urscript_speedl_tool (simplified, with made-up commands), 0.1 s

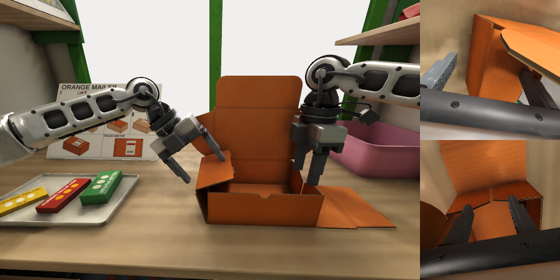R 218 203 328, 0 100 -1, -2 -1 -100, 52. L -17 204 350, 59 81 -2, 81 -59 -3, 95. Base. Head 6 21. Camera 290, 0 36 93, 100 0 0

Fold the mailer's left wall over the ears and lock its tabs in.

right: speedl(in_tool([0.000, 0.000, 0.000, 0.00, 0.00, 0.00]), a=5)
right: rq_move(134)
left: speedl(in_tool([0.002, 0.068, 0.054, 0.29, 0.03, 0.00]), a=5)
left: rq_move(73)
set_base([0.000, 0.000, 0.00])
set_head([0.00, 0.00])
